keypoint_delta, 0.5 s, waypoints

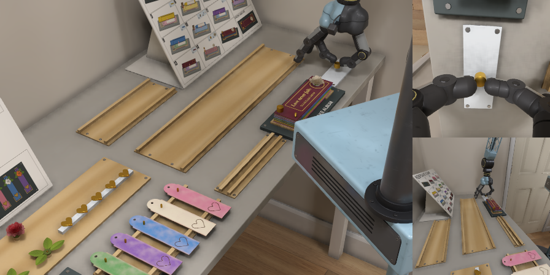R 337 821 1428, -2 100 1, -84 -3 54, 8, tips 0 -18 158, 30 98 174, 0 14 160, -30 98 175. Camera 853, 0 60 80, 100 1 0

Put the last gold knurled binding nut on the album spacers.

R491464482494499508505500491t500504498i500499501m500494497r500500500
